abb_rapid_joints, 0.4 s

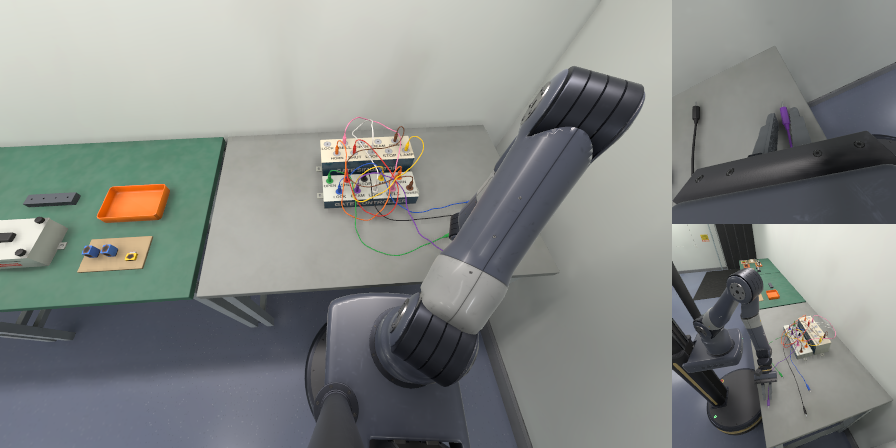R joints 31 55 116 -108 45 -11, 307 -322 36, -6 -74 -66, -100 8 0, 20. Torso joints 531. Base. Camera 7 154 740, 50 1 -87, 3 -100 0
MoveAbsJ [30.9,54.6,116.2,-108.2,44.9,-11.5], vmax, fine, tool0;
g_MoveTo 19.6;
Set_torso [531.2];
Set_base [0.0,0.0,0.0];

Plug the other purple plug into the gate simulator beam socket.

MoveAbsJ [32.4,59.2,113.7,-111.5,45.4,-8.6], vmax, fine, tool0;
Set_base [-0.1,-0.1,0.0];
